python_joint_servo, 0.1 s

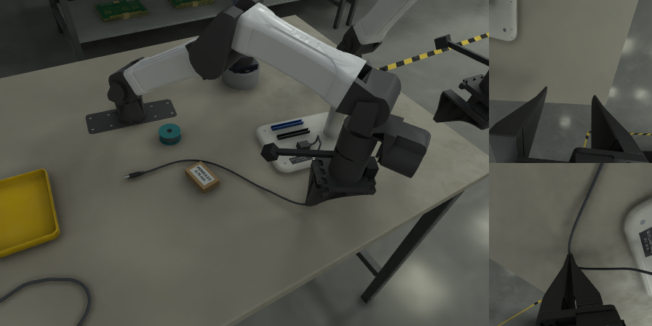R joints 37 56 45 79 89 -31, 435 -42 21, 0 2 -100, -93 37 1, 2. L joints 1 27 72 83 91 2, 398 297 119, -4 2 -100, -1 100 2, 75. Camera 743 -349 557, -60 31 -73, 39 92 7
right.servo_j([0.645, 0.976, 0.784, 1.372, 1.550, -0.544])
right.gripper.move(0.002)
left.servo_j([0.018, 0.472, 1.255, 1.452, 1.593, 0.027])
left.gripper.move(0.075)

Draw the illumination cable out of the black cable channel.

right.gripper.move(0.000)
